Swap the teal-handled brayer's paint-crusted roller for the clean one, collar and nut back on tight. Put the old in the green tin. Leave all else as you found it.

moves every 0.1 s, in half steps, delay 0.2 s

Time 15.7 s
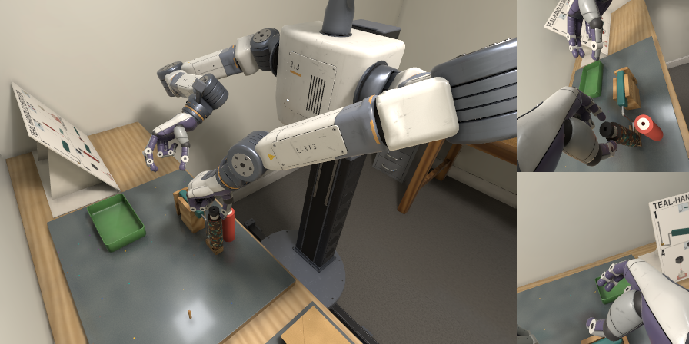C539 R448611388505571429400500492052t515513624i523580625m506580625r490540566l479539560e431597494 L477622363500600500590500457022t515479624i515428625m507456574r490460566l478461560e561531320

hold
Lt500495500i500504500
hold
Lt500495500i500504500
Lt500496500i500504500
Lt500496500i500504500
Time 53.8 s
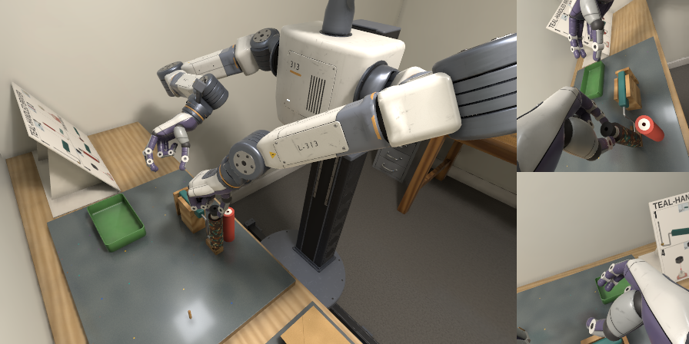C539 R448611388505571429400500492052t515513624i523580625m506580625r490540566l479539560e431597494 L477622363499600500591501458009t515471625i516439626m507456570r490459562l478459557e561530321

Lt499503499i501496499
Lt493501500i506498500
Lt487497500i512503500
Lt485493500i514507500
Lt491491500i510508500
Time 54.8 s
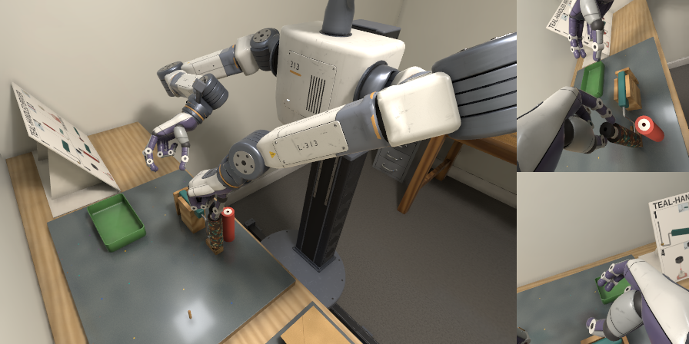C539 R448611388505571429400500492052t515513624i523580625m506580625r490540566l479539560e431597494 L477622363499600500591501458000t502464624i529443626m507456570r490459562l478459557e561530321

Lt512493499
Lt511492497i494510495
Lt511491497i494510495
Lt511490496i494511495
Lt511488496i495512495
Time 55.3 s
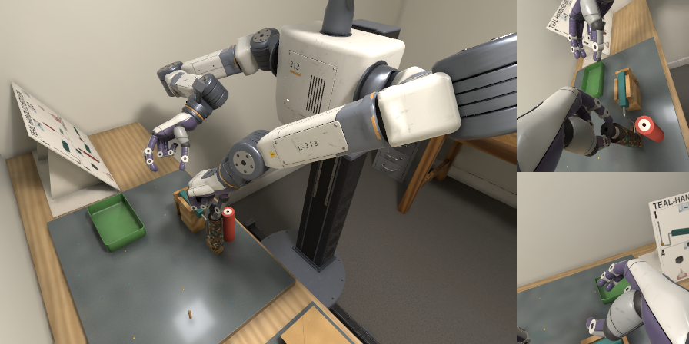C539 R448611388505571429400500492052t515513624i523580625m506580625r490540566l479539560e431597494 L477622363499600500591501458005t507468625i524440626m507456570r490459562l478459557e561530321

Li497512496
Lt507486496
Lt502501499i498498500
Lt501504500i499495500
Lt500504500
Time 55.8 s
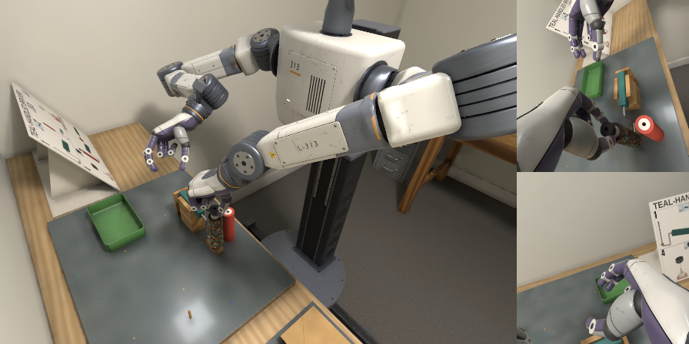C539 R448611388505571429400500492052t515513624i523580625m506580625r490540566l479539560e431597494 L477622363499600500591501458009t516471625i516439625m507456570r490459562l478459557e561530321

Lt495502500i504497500
Lt489499500i510501500
Lt485495500i514505500
Lt487493500i512507500
Lt495491499i504508499
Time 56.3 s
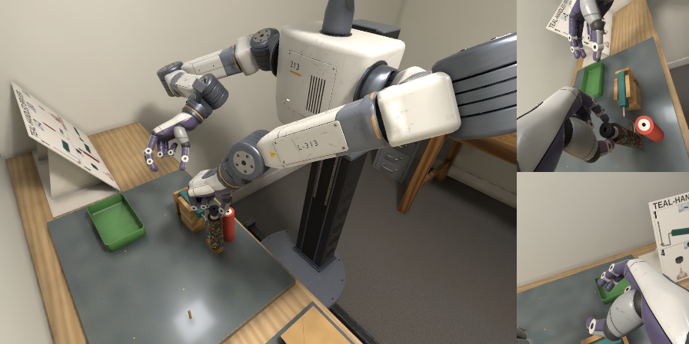C539 R448611388505571429400500492052t515513624i523580625m506580625r490540566l479539560e431597494 L477622363499600500591501458014t509474625i522435626m507456570r490459562l478459557e561530321

Lt505489499i497511498
Lt510487498i493513496
Lt511493499i494509497
hold
Lt510494499i494508497
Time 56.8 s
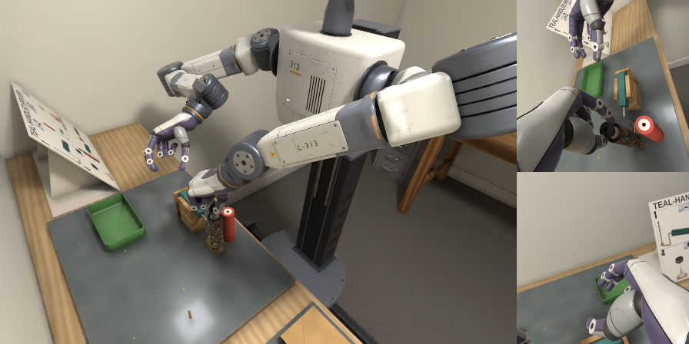C539 R448611388505571429400500492052t515513624i523580625m506580625r490540566l479539560e431597494 L477622363499600500591501458000t503464624i528444625m507456570r490459562l478459557e561530321

Lt510492498
Lt511491498i494509496
Lt512490497i494509496
Lt512489496i494510495
Lt511488496
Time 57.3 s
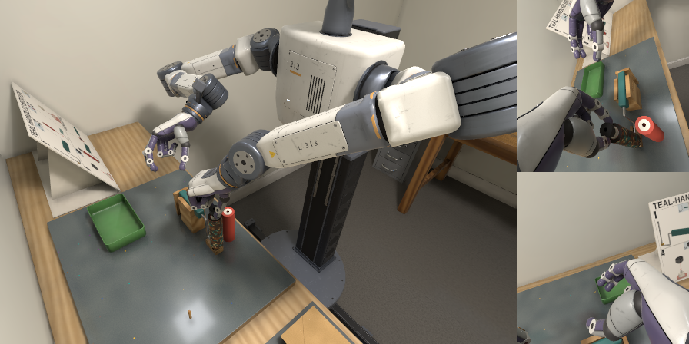C539 R448611388505571429400500492052t515513624i523580625m506580625r490540566l479539560e431597494 L477621363499600500591501458005t507468625i523441626m507456570r490459562l478459557e561530321

Li498512496
Lt504500500i498499500
Lt502502499i498496500
Lt502504500i499495500
Lt498503500i502496500
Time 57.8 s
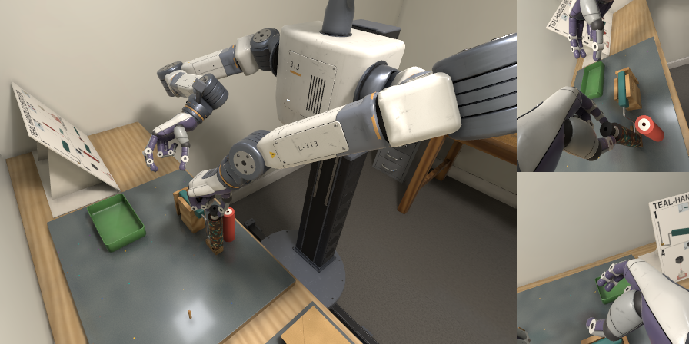C539 R448611388505571429400500492052t515513624i523580625m506580625r490540566l479539560e431597494 L477622363499600500591501458010t516472625i516438626m507456570r490459562l478459557e561530321

Lt491501500i507499500
Lt486496500i513504500
Lt485493500i513507500
Lt492491500i508508500
Lt501490499i500509498
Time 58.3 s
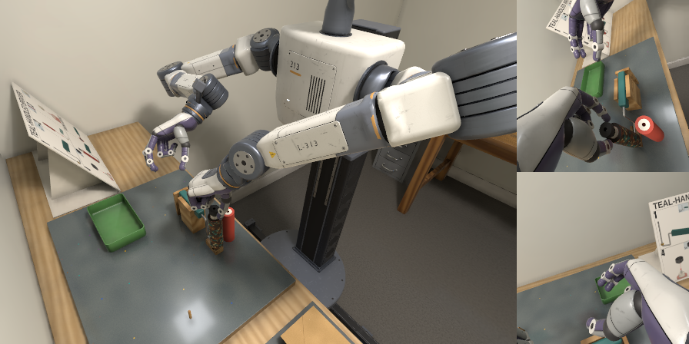C539 R448611388505571429400500492052t515513624i523580625m506580625r490540566l479539560e431597494 L477622363499600500591501458012t506473625i525436626m507456570r490459562l478459557e561530321

Lt509488499i494512497
Lt510488498i493512496
Lt511493499i494509497
hold
Lt511493498i494509496
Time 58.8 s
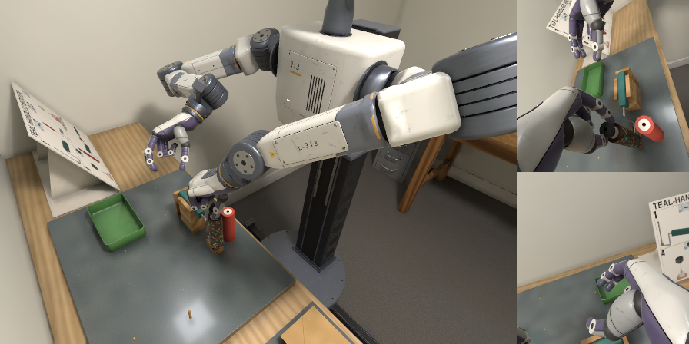C539 R448611388505571429400500492052t515513624i523580625m506580625r490540566l479539560e431597494 L477622363499600500591501458000t503465625i528444626m507456570r490459562l478459557e561530321

Lt511492498i494509496
Lt512490497i494509496
Lt512489497i494510496
Lt512488496
Li497512496
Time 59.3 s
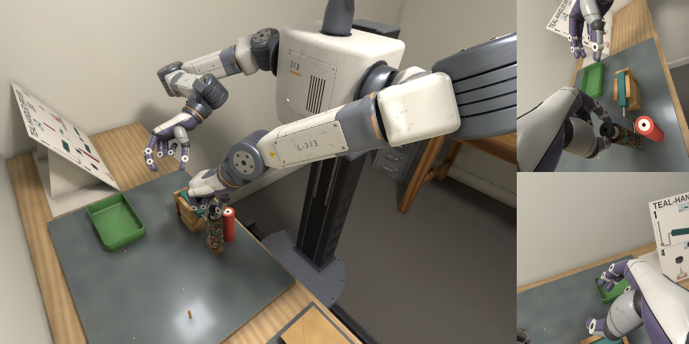C539 R448611388505571429400500492052t515513624i523580625m506580625r490540566l479539560e431597494 L477622363499600500591501458007t508469625i522440626m507456570r490459562l478459557e561530321

Lt508486496
Lt503501500i498497500
Lt502504500i499495500
Lt500504499
Lt494502499i505497499
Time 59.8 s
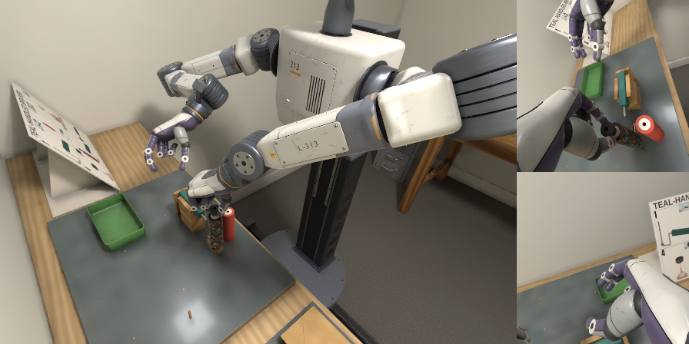C539 R448611388505571429400500492052t515513624i523580625m506580625r490540566l479539560e431597494 L477622363499600500591501458010t516472625i516438626m507456570r490459562l478459557e562530321

Lt488498500i511501500
Lt485494500i514505500
Lt489492500i510507500
Lt497490500i503509499
Lt506488499i496511497
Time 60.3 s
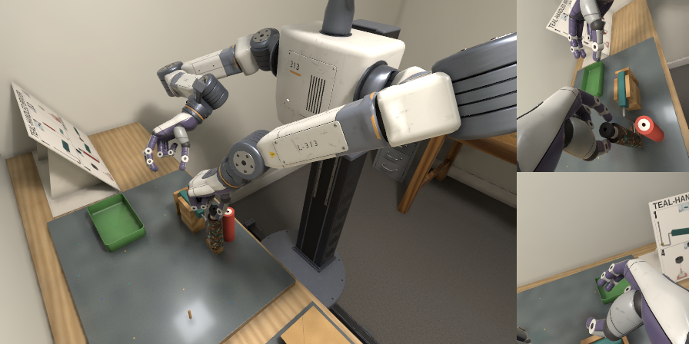C539 R448611388505571429400500492052t515513624i523580625m506580625r490540566l479539560e431597494 L477622363499600500591501458010t503472625i528437626m507456570r490459562l478459557e561530321

Lt510487498i493513496
Lt511493499i494510497
Li495509497
Lt511493499i495509497
Lt510492498i494509496
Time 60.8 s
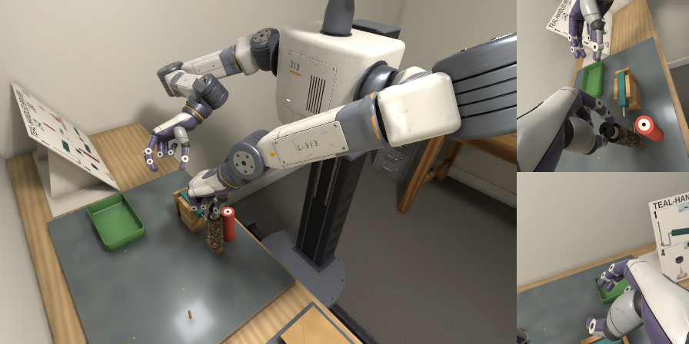C539 R448611388505571429400500492052t515513624i523580625m506580625r490540566l479539560e431597494 L477622363499600500591501458001t504465625i527443626m507456570r490459562l478459557e561530321

Lt510491497i493509496
Lt511489496
Li495511495
Lt509487496i496512496
Lt508486496
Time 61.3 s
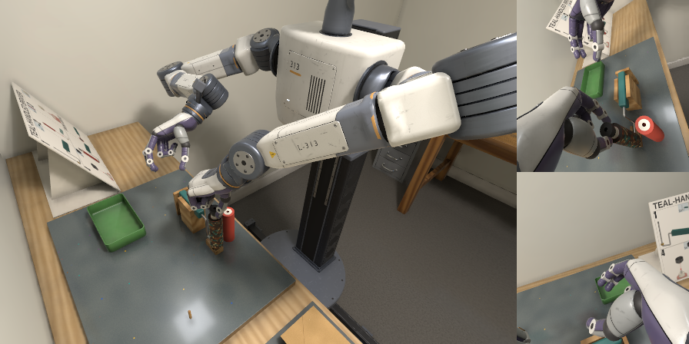C539 R448611388505571429400500492052t515513624i523580625m506580625r490540566l479539560e431597494 L477622363499600500591501458007t511470625i521440626m507456570r490459562l478459557e561530321

Lt503500499i498499500
Lt501503500i499496500
Lt500504499i499495499
Lt496503500i503496500
Lt490500500i509499500
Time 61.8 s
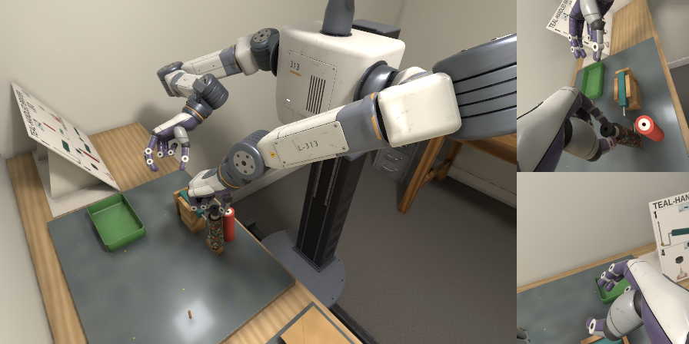C539 R448611388505571429400500492052t515513624i523580625m506580625r490540566l479539560e431597494 L477622363499600500591501458012t516473625i515437626m507456570r490459562l478459557e561530321

Lt485495500i513504500
Lt486492500i513507500
Lt494491499i506508499
Lt503489499i499510498
Lt509488499i493513497
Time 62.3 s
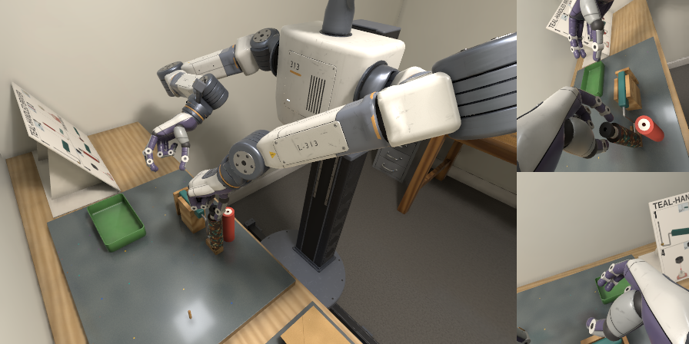C539 R448611388505571429400500492052t515513624i523580625m506580625r490540566l479539560e431597494 L477622363499600500591501458008t501470625i530439626m507456570r490459562l478459557e561530321

Lt512492500
hold
Lt511493498i495508496
Lt511492498i494509496
Lt511492497i493509495
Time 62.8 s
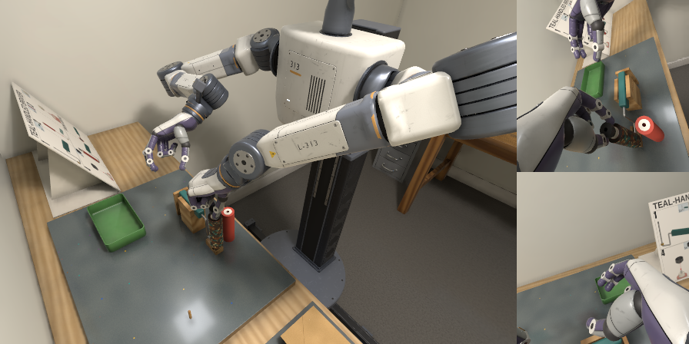C539 R448611388505571429400500492052t515513624i523580625m506580625r490540566l479539560e431597494 L477621363499600500591501458001t504466625i527444626m507456570r490459562l478459557e561530321

Lt512490497
Lt512489496i495510495
Li496511496
Lt510486496
Lt505499500i497499500
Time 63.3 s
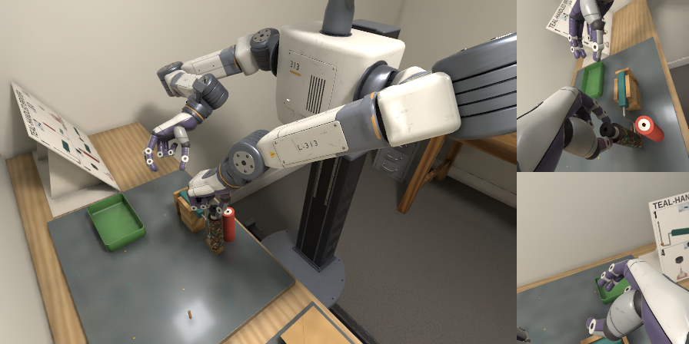C539 R448611388505571429400500492052t515513624i523580625m506580625r490540566l479539560e431597494 L477622363499600500591501458008t511470625i520440625m507456570r490459562l478459557e561530321

Lt503502500i498497500
Lt501504500i498495500
Lt499503499i500496499
Lt493501500i506498500
Lt487497500i512503500
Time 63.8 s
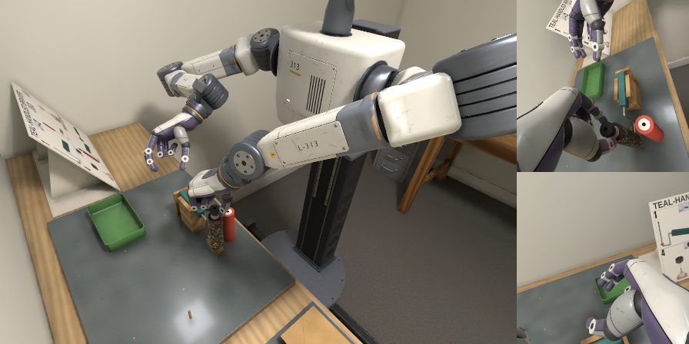C539 R448611388505571429400500492052t515513624i523580625m506580625r490540566l479539560e431597494 L477622363499600500591501458014t516474625i515436626m507456570r490459562l478459557e561530321

Lt485493500i514506500
Lt490491500i509508500
Lt499490499i501509499
Lt508488499i495512498
Lt511488498i493513496
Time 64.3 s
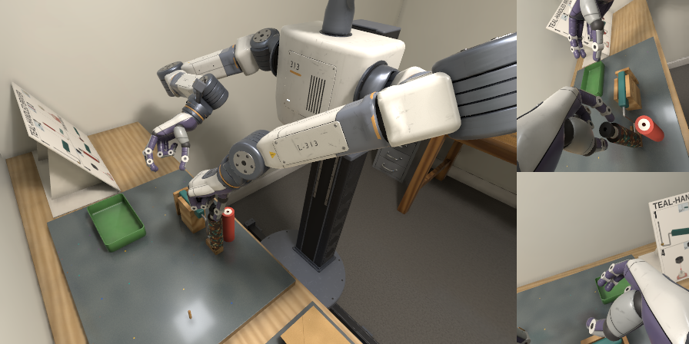C539 R448611388505571429400500492052t515513624i523580625m506580625r490540566l479539560e431597494 L477622363499600500591501458005t500468625i530441625m507456570r490459562l478459557e561530321

Lt511493499i494510497
Lt511493499
Li494509496
Lt511492497
Lt511491497i494510495
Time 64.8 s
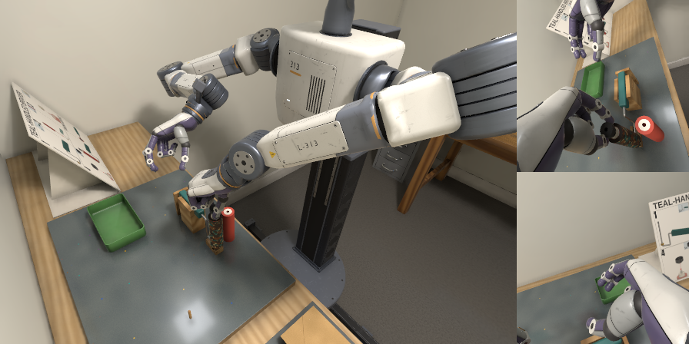C539 R448611388505571429400500492052t515513624i523580625m506580625r490540566l479539560e431597494 L477621363499600500591501458002t505466625i527442626m507456570r490459562l478459557e561530321

Lt512490496i495511495
Li495511495
Lt510488496i496512496
Lt509487496i498512496
Lt504501500i498498500
